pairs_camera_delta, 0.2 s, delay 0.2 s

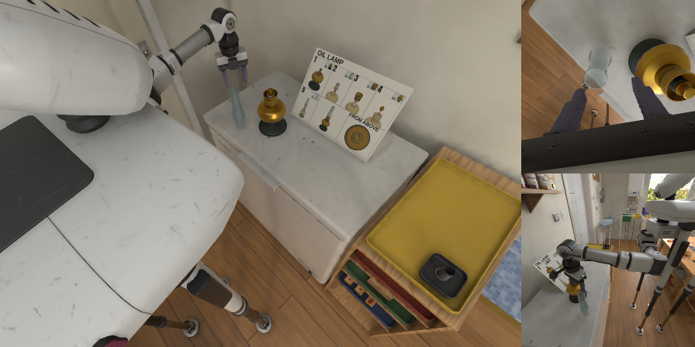R -97 -365 974, 10 57 82, 96 -26 7, 64. Base. Camera 818, -9 -57 -82

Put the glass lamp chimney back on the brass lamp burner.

position x=-16 y=+6 z=+14 rotation rx=+0.0 ry=-0.1 rz=+0.1 | base forward=+0 left=+0 turn_left=+0.0
